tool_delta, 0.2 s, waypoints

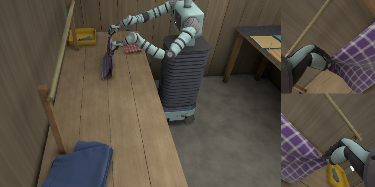R -225 857 1742, -44 89 -7, -89 -45 -12, 0, tips 9 32 104, 17 37 104, 5 44 105. L -189 859 1462, -44 90 -6, 89 44 14, 0, tips 17 -37 103, 17 -48 104, 4 -35 103. Base. Camera 1893, 2 66 75, 100 -4 0

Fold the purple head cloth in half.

R500481505497500500500t510537478i497479487m499487492 L500519506503500500500t501471481i500520490m501509494 B500500500
